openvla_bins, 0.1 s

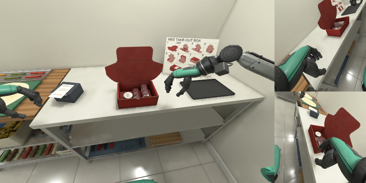R 168 2 438, -14 79 60, -85 -40 34, 30, tips 15 24 124, 21 70 125, 4 69 125, -12 70 122, -27 72 110. L -403 67 355, 21 72 66, -43 67 -60, 41, tips 14 -19 125, 21 -75 126, 4 -75 125, -12 -75 122, -28 -76 109. Base. Head -8 35. Camera 446, 2 -75 -66

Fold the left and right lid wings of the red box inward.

127 128 128 128 127 128 81 128 128 128 128 128 128 128 128 128 128 128 128 128 128 128 128 128 128 128 128 128 108 128 128 128 128 128 128 128 128 128 128 128 128 128 128 128 128 128 128 128 128
